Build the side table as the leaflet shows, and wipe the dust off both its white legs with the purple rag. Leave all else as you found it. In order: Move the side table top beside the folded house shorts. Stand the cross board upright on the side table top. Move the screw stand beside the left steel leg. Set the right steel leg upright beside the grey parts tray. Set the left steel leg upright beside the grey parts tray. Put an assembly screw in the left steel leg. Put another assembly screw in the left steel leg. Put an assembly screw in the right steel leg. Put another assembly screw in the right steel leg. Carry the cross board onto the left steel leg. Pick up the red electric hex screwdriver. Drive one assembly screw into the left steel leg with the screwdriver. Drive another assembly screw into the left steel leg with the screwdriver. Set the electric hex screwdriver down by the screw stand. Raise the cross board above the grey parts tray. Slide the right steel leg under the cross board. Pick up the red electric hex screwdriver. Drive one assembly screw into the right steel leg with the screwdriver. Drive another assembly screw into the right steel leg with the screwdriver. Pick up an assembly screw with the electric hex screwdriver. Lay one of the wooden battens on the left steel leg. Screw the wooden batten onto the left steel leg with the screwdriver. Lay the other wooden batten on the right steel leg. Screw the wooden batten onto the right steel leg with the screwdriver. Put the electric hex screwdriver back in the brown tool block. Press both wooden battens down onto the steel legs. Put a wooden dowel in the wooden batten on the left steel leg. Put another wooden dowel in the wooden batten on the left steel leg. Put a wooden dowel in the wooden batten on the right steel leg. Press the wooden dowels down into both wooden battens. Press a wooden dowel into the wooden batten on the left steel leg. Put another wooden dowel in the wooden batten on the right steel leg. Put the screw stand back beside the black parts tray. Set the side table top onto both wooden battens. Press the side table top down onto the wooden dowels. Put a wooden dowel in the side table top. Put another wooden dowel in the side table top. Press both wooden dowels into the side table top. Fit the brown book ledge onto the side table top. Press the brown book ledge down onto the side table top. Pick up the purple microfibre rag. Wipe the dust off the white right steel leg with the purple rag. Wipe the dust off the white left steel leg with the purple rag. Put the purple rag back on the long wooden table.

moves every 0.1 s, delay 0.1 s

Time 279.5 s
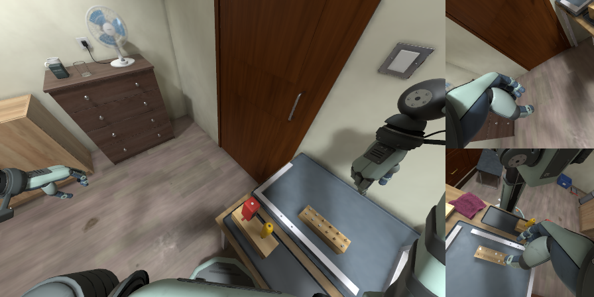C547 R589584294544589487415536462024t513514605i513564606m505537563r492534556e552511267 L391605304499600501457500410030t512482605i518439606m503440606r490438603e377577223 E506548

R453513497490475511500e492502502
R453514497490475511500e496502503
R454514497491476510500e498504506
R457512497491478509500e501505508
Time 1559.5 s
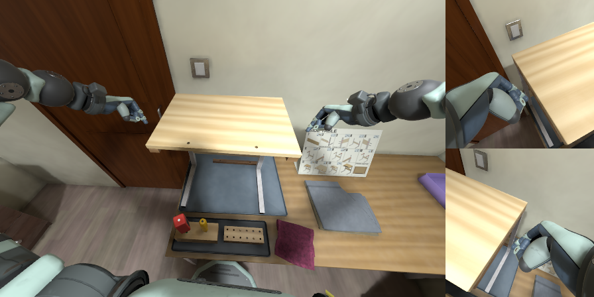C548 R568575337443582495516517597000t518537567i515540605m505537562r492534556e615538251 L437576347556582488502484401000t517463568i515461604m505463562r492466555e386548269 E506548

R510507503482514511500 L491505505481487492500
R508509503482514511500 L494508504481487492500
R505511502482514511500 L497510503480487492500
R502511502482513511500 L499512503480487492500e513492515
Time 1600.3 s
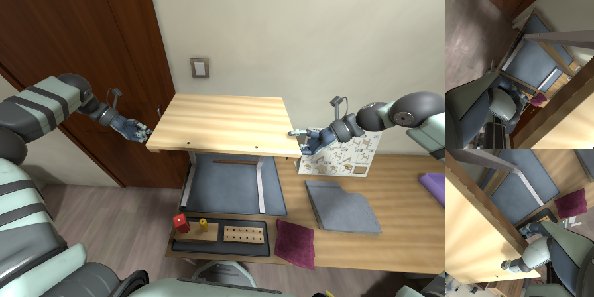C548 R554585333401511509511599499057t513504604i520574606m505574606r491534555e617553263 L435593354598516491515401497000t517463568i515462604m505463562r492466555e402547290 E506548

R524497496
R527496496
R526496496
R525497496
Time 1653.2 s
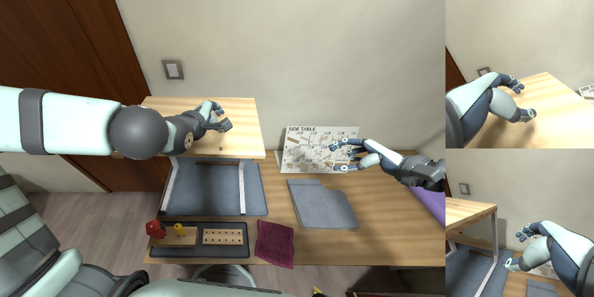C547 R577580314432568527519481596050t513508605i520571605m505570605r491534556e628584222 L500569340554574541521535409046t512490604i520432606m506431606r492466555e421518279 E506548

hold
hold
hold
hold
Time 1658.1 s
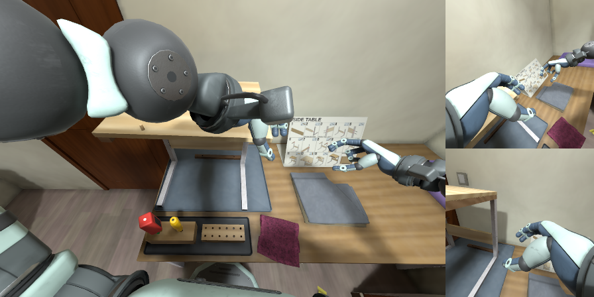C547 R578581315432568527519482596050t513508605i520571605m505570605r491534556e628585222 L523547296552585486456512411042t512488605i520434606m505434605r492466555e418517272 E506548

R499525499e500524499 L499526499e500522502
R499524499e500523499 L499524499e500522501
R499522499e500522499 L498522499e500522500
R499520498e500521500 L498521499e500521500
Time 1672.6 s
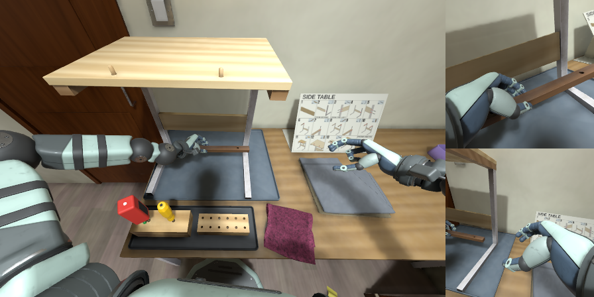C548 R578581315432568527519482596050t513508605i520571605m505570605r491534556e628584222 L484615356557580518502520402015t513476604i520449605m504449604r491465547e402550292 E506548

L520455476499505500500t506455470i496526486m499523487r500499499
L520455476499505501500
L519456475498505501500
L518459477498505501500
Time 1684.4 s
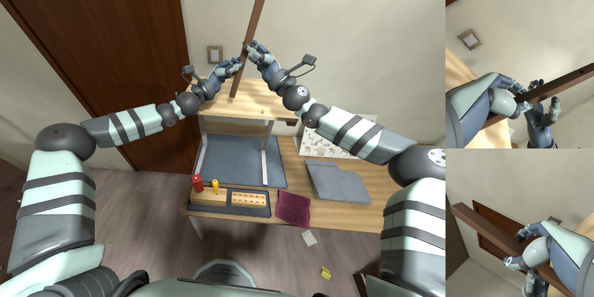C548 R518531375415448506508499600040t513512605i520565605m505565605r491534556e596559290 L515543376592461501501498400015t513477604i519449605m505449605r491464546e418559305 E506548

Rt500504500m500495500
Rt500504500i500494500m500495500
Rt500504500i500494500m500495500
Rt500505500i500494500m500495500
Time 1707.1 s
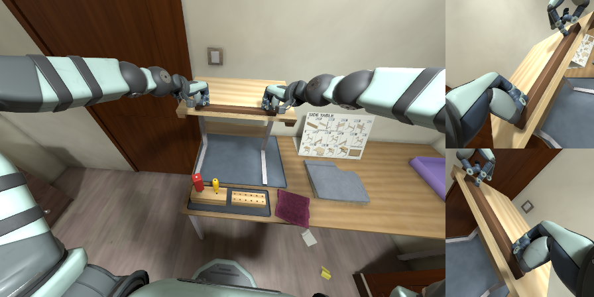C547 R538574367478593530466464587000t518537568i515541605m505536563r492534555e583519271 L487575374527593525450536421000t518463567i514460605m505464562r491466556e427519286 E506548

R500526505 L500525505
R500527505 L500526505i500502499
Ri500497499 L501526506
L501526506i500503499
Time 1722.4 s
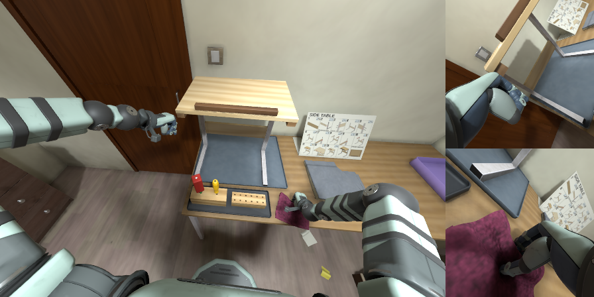C547 R599702333502600508529492595029t511498604i518541605m504538606r489538602e602589287 L453602364511598518451521416000t518463568i515463603m505464562r491466556e406528278 E506548

Rt503534498i498486493m501492495
Rt505553487i497478486m501487491
Rt507556479i497477483m502488492
Rt507549474m501491493
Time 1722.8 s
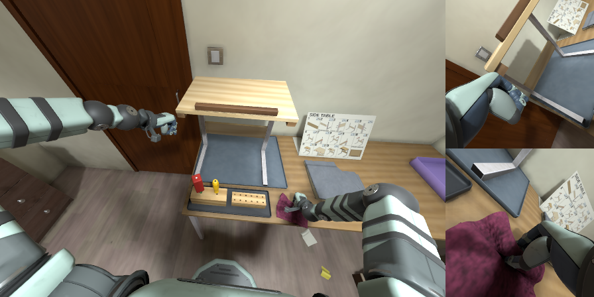C547 R598702333502600508529492595004t511515604i517531601m504532602r490538602e602590288 L453602364511598518451521416000t518463568i515463603m505464562r491466556e407528278 E506548

hold
hold
Rt508548473i497480484
Rt508548473
hold
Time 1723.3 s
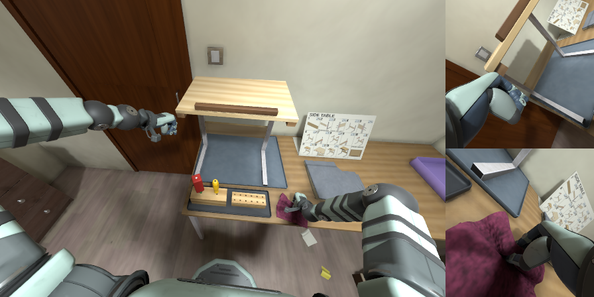C547 R598703333502600508529492595004t511516604i517532601m504533603r490538602e601590287 L453602364511598518451521416000t518463568i515463603m505464562r491466556e407528278 E506548

Rt508548473
R501502499
R501499499
R502492499t508548473
R501484499 L500499499
R500477499
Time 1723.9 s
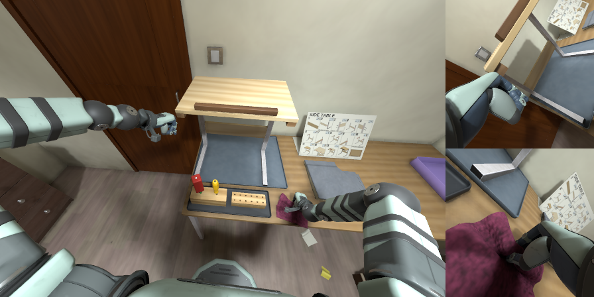C548 R598700332503600508529491595004t511517604i517532602m504534603r490538602e602586286 L452602364510598518451521416000t518463568i515463603m505464562r491466556e406528277 E506548

R500472499
R500466501e511473493
R500461503
R501457504
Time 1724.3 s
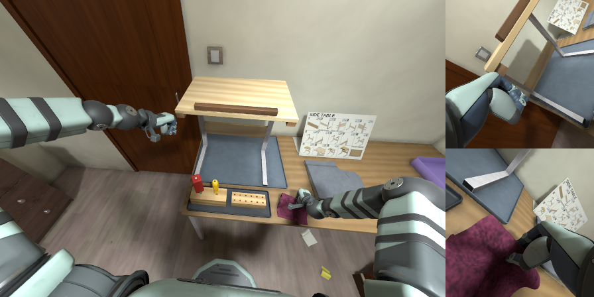C548 R598687333503600509529491595004t511517604i517533602m504534603r490538602e607574283 L452602364511598518451521416000t518463568i515463603m505464562r491466556e406528277 E506548

R501455505
R500455505
R500455504
R500458504
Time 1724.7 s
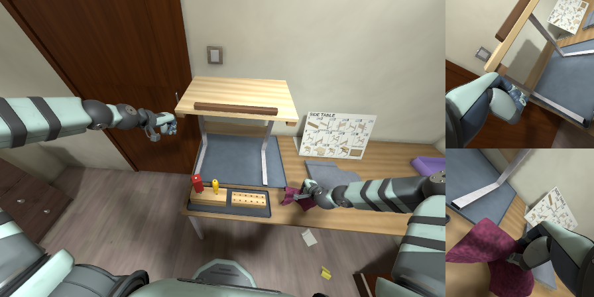C548 R598668335503600509529491595004t511517604i517533602m504534603r490538602e609558277 L452602364511598518451521416000t518463568i515463603m505464562r491466556e406528277 E506548

R500463503e501476487
R500474502e501484490
R500485501
R500494500
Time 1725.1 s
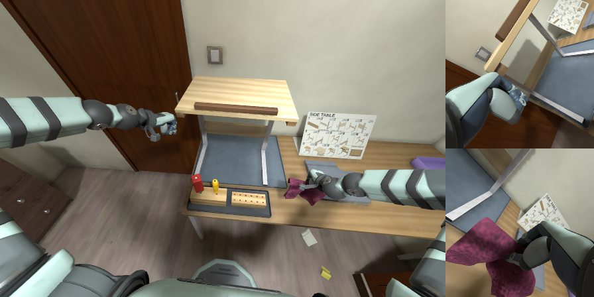C548 R599654337503600509529491595004t511517604i517533602m504534603r490538602e610550273 L452602364511598518451521416000t518463568i515463603m505464562r491466556e406528277 E506548

hold
hold
hold
hold
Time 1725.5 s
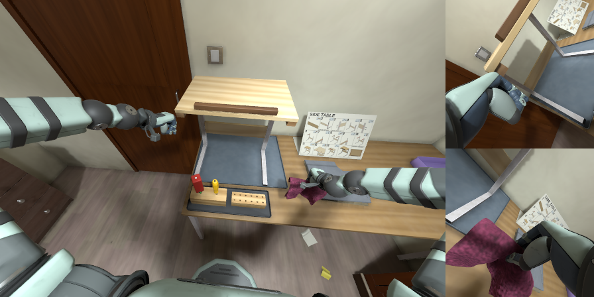C548 R599653337503600509529491595004t511517604i517533602m504534603r490538602e610549272 L452602364510598518451521416000t518463568i515463603m505464562r491466556e406528277 E506548

hold
hold
hold
hold
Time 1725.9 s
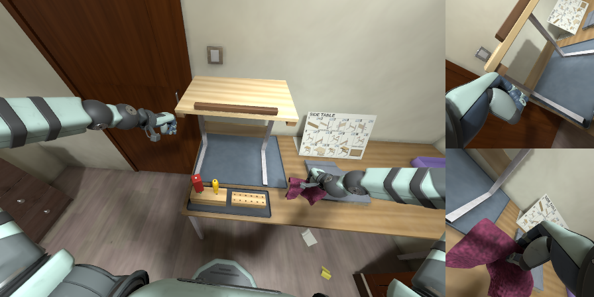C548 R599653337503600509529491595004t511517604i517533602m504534603r490538602e610550272 L452602364510598518451521416000t518463568i515463603m505464562r491466556e406528277 E506548

hold
R500499499
hold
hold
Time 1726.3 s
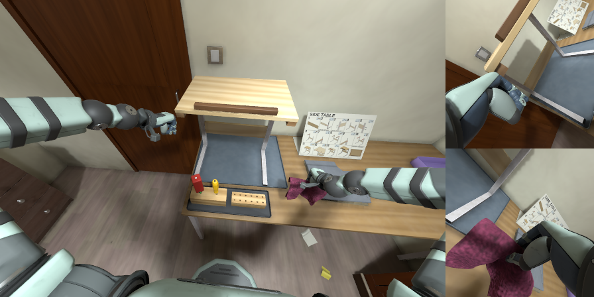C548 R599653337503600509529491595004t511517604i517533602m504534603r490538602e610550272 L452602364510598518451521416000t518463568i515463603m505464562r491466556e406528277 E506548

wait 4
L500501498
Re499502500 L500504498e500506502
R500498499e499503498 L499507499e500509502
Re499503497 L499508499e501511502
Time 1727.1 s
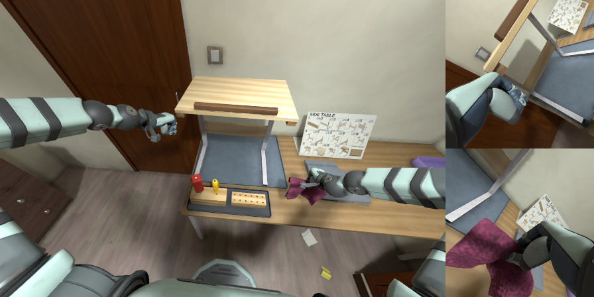C548 R599652337503600509529491595004t511517604i517533602m504534603r490538602e610549272 L452602363510598518451521416000t518463568i515463603m505464562r491466556e406528277 E506548

Re499504497 L500509499e501511502
Re499505496 L500512499e501513502
Re498506495 L500514499e501516502
Re498506494 L500515499e501517501
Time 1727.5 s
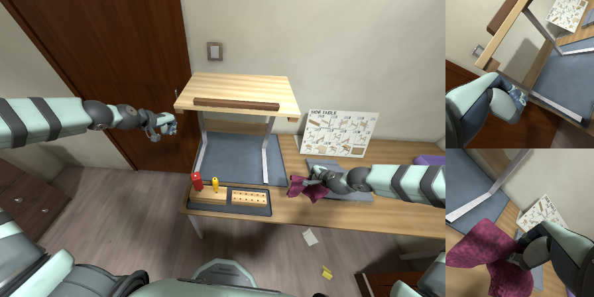C548 R599647337503600509529491595004t511517604i517533602m504534603r490538602e610546269 L452602364510598518451521416000t518463568i515463603m505464562r491466556e406529277 E506548

Re498507493 L499516499e501518501
Re497507493 L499518498e501519502
Re497508493 L500520498e501520502
R499498499e497508492 L500520499e501521502
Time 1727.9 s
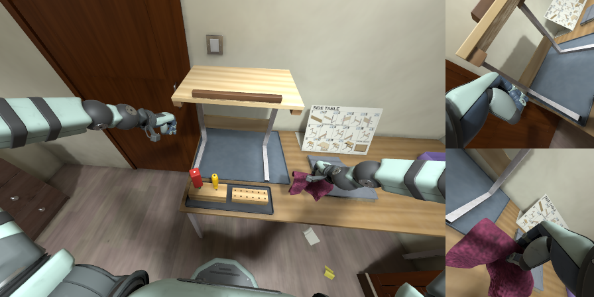C548 R599640337503600509529491595004t511517604i517533602m504534603r490538602e609541266 L452602364510598518451521416000t518463568i515463603m505464562r491466556e406528277 E506548

Re497509492 L500521499e501522502
Re496510492 L500521499e501522502
Re496510492 L500521499e501522502
Re496510492 L499521499e501522502
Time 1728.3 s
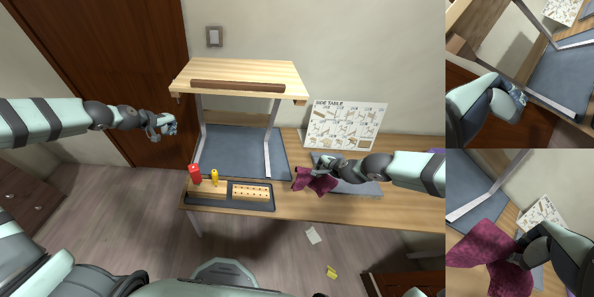C548 R599630337503600509529491595004t511517604i517533602m504534603r490538602e608536262 L452602364510598518451521416000t518463568i515463603m505464562r491466556e406528277 E506548

Re496511492 L499521499e501522502
Re496511492 L500521499e501522502
Re496511493 L500520499e501521502
Re495511493 L500519498e501520501
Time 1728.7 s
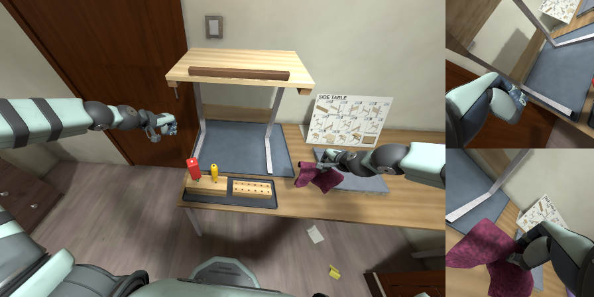C548 R599621337503600509529491595004t511517604i517533602m504534603r490538602e607531257 L452603364511598518451521416000t518463568i515463603m505464562r491466556e406528278 E506548

Re495512493 L500517498e501520500
Re496512493 L499516499e501520500
R500500499e496511495 L499514499e501517501
Re496509497 L500513499e501514502
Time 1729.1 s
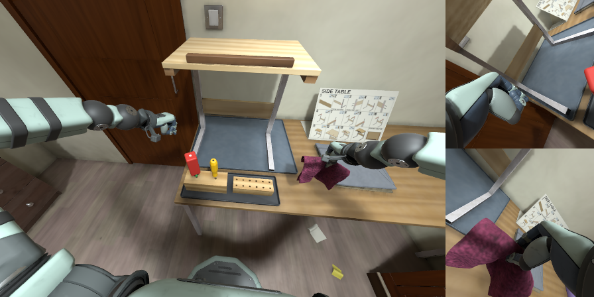C548 R599611337503600509529491595004t511517604i517533602m504534603r490538602e605527252 L452602364511598518451521416000t518463568i515463603m505464562r491466556e406529277 E506548

Re497507497 L500511499e501512502
Re497506498 L500509499e501510502
L500507499e501508502
L500505499e501506502
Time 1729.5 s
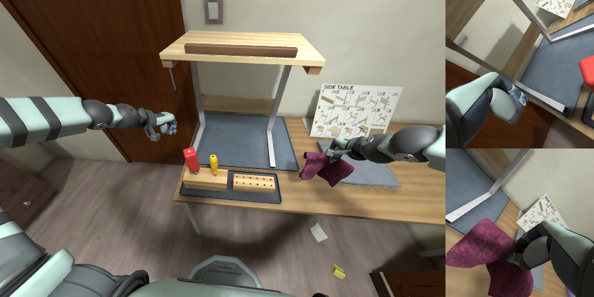C548 R599607337503600509529491595004t511517604i517533602m504534603r490538602e604525250 L452602364511598518451521416000t518463568i515463603m505464562r491466556e406528277 E506548

hold
hold
L500500498
hold
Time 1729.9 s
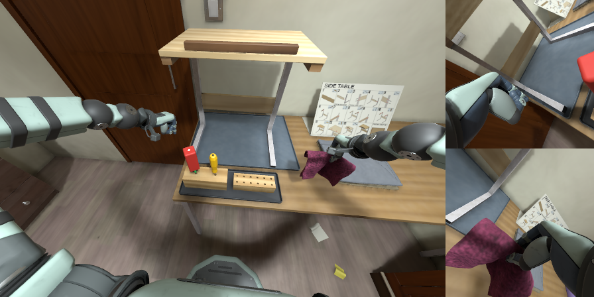C548 R599606338503600509529491595004t511517604i517533602m504534603r490538602e604524250 L452602364510598518451521416000t518463568i515463603m505464562r491466556e406528277 E506548

hold
hold
B501498501
B506491503
B514481506
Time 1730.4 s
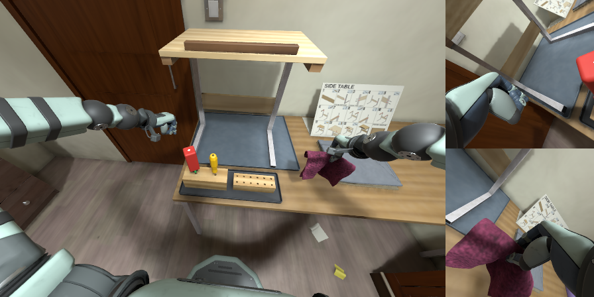C547 R599605338503600509529491595004t511517604i517533602m504534603r490538602e604524250 L453602364511598518451521416000t518463568i515463603m505464562r491466556e406528277 E506548

L503500501 B521470509
B527461511
B532455513
B535450516
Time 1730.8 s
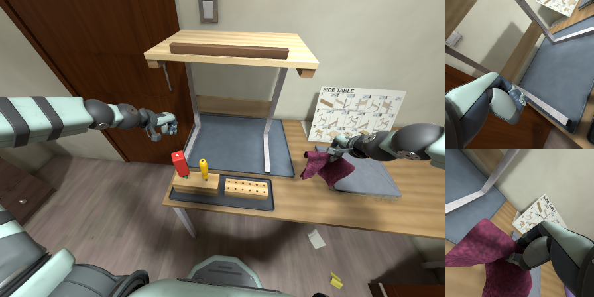C548 R600606337503600508529491595004t512517604i517533602m504534603r490538602e606525249 L453602363511598518451520416000t518463568i515463603m505464562r491466556e408528276 E506548

B535445519
B533447516
B531451515
B528456514
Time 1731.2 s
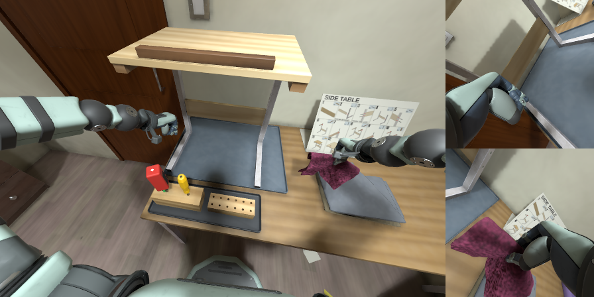C549 R602606332502600508529491595004t512517604i517533602m504534603r490538602e610525239 L456601358510598518450521416000t518463568i515463603m505464562r491466556e409525267 E506548

B524465511
B520476506
B514488501
hold
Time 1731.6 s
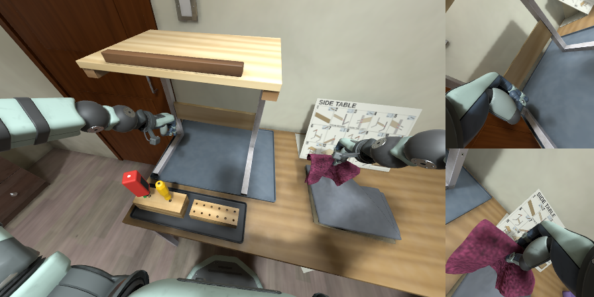C549 R600606331502600508529491595004t512517604i517533602m504534603r490538602e607525237 L454602357510598518451520416000t518463568i515463603m505464562r491466556e406526265 E506548

R501497493
hold
R505500496500501500500
hold
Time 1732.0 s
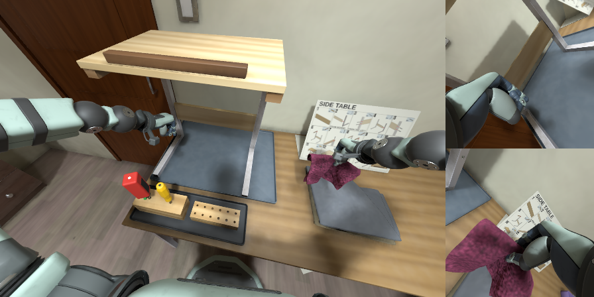C548 R602604332504600509529490595004t512517604i517533602m504534603r490538602e613525240 L456601358511598518451522416000t518463568i515463603m505464562r491466556e411526269 E506548

R511505502
hold
hold
hold
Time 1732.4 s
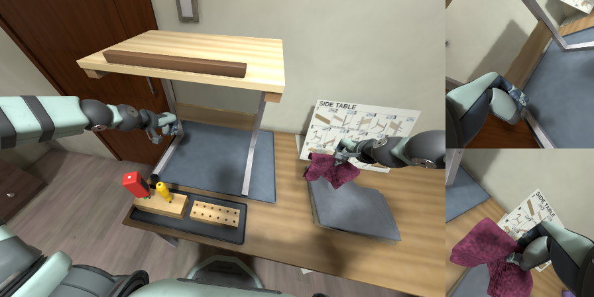C549 R602606332502600508529491595004t512517604i517533602m504534603r490538602e610525239 L456602358510598518450520416000t518463568i515463603m505464562r491466556e409525268 E506548

hold
R500501497500500500500 L500500497
hold
R505502499
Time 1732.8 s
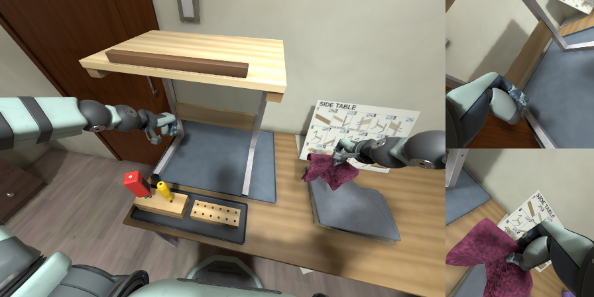C548 R602606332503600509529491595004t512517604i517533602m504534603r490538602e612525240 L456602358511598518451521416000t518463568i515463603m505464562r491466556e411526269 E506548

hold
hold
L501499497
hold
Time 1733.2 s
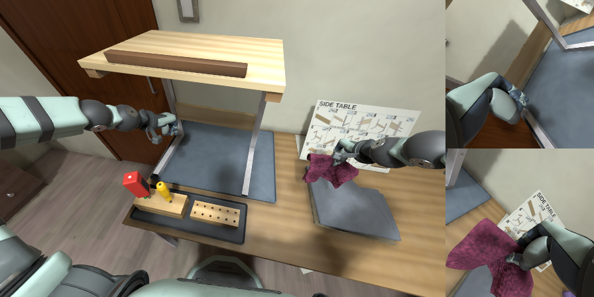C549 R601606332502600508529491595004t512517604i517533602m504534603r490538602e611526240 L456602358510598518451521416000t518463568i515463603m505464562r491466556e410525268 E506548

hold
hold
hold
hold
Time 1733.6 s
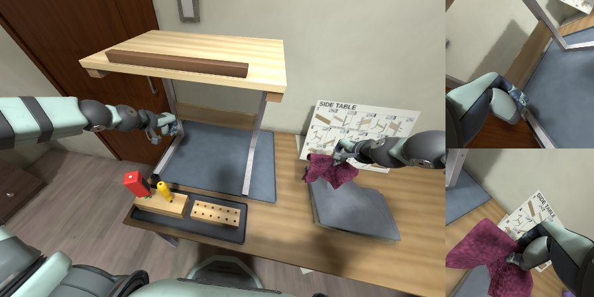C548 R602606332503600508529491595004t512517604i517533602m504534603r490538602e611526241 L456602358510598518451521416000t518463568i515463603m505464562r491466556e411525269 E506548

hold
hold
hold
R499500498501500500500
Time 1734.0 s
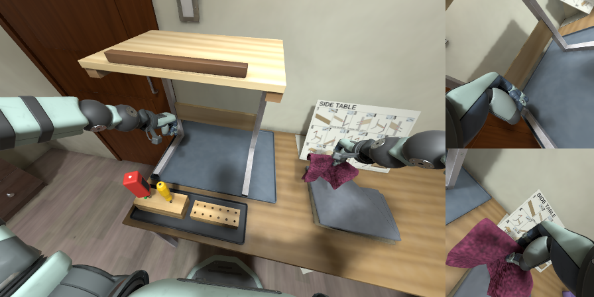C548 R602606332502600508529491595004t512517604i517533602m504534603r490538602e611526240 L456602358510598518451521416000t518463568i515463603m505464562r491466556e410525269 E506548

R493502501502499500500
R480505507503499500500 L502500498
R468508513505498501500
R458511516507497501500
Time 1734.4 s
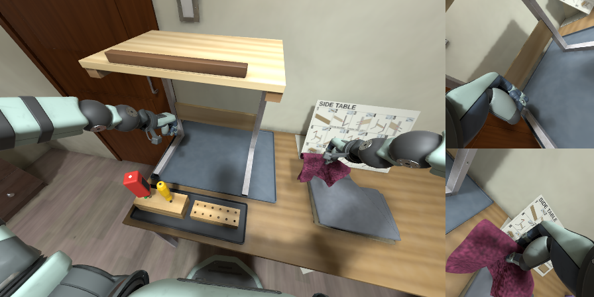C548 R592608337502599513527487595004t512517604i517533602m504534603r490538602e608525247 L456602358510598518451521416000t518463568i515463603m505464562r491466556e411525269 E506548

R454511517508497501500
R453512517508497501500
R453512517508497501500
R453512517508497501500
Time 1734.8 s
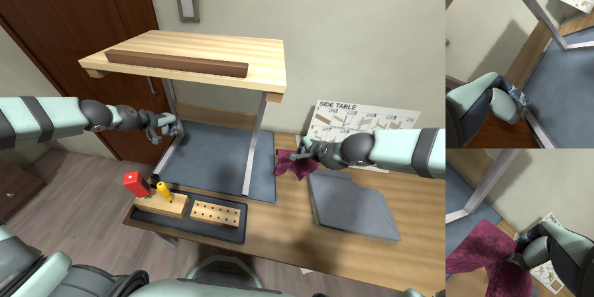C548 R571613345500597525523476594004t512518604i517533602m504534603r490538602e596524263 L456602358510598518451521416000t518463568i515463603m505464562r491466556e411525269 E506548

R454511518508497501500e452513549
R455512520508496501500i496478483
R456512521507495502500
R457512521507495502500
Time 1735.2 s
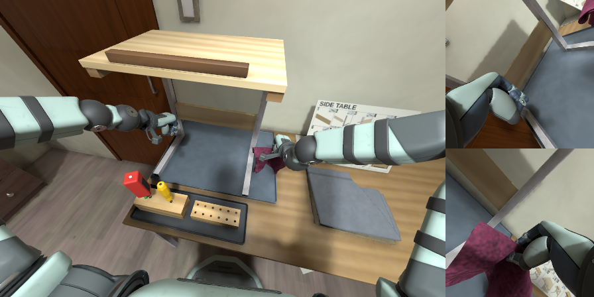C548 R550618354496594535519466592004t513518604i517534602m504534603r490538602e581528277 L456602358510598518451521416000t518463568i515463603m505464562r491466556e411525268 E506548

R461514519507496502500
R471518512505497501500
R483522504502498501500
R493525497
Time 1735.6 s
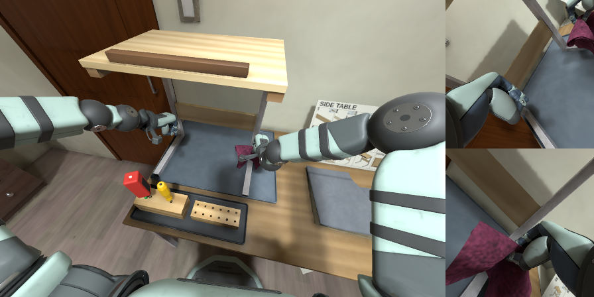C549 R536626361492591541515460591003t513518604i517534602m504534603r490538602e571536286 L456602358510598518451521416000t518463568i515463603m505464562r491466556e411525268 E506548

R499527493499500501500
R500528492
R500527492498500500500
R501523492498500500500
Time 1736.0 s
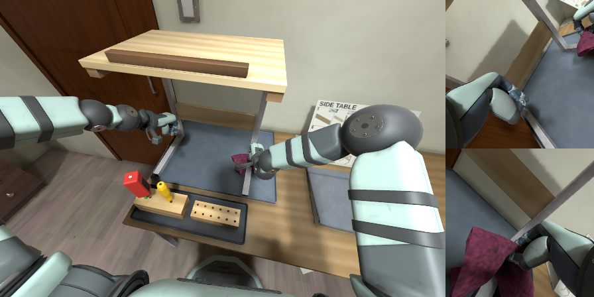C548 R534638358491592539516462591003t513518604i517534602m504534603r490538602e568544291 L456602358510598518451521416000t518463568i515463603m505464562r491466556e411525268 E506548

R501518492498500501500
R501514493
R501511494499500500500
R501507495499500500500
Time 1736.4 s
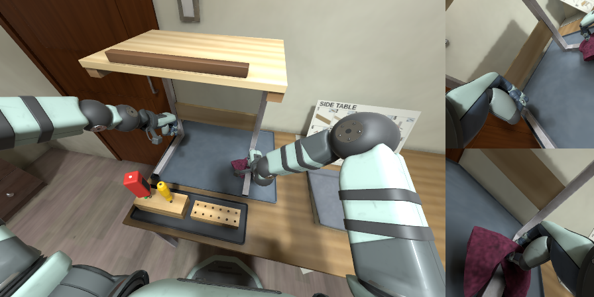C548 R534644356491592537516464592003t513518604i517534602m504534603r490538602e567548293 L456602358510598518451521416000t518463568i515463603m505464562r491466556e411525268 E506548

R501505496
hold
hold
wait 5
R501502497
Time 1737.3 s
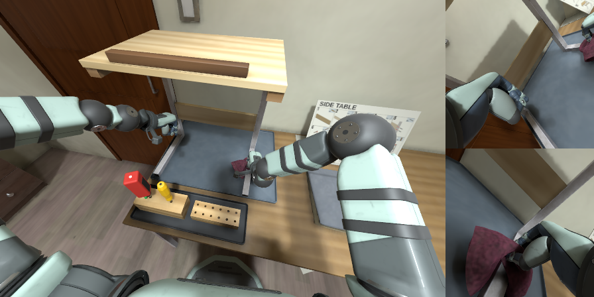C548 R534645355491592537516465592003t513518604i517534602m504534603r490538602e567548293 L456602358510598518451521416000t518463568i515463603m505464562r491466556e411525269 E506548

R501503495498500500500
R500504490497499501500
R499504485496499502500
R497504479495500502500
